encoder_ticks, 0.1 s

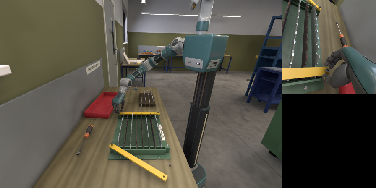R joints 27 54 -50 92 56 -40 0, 531 -238 59, 0 -2 -100, 87 49 -1, 21, tips 15 29 124, 23 65 125, 6 65 126, -10 40 66, -22 39 60. Torso joints 879. Base. Camera 843 574 553, -48 -79 -38, -86 51 2
2359,2664,1481,3095,2683,1593,2048,21,15,29,124,23,65,125,6,65,126,-10,40,66,-22,39,60,879,0,0,2048

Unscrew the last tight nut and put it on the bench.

2259,2594,1607,3157,2395,1470,2384,21,15,29,124,24,65,125,6,65,126,-10,41,66,-21,40,59,879,0,0,2048
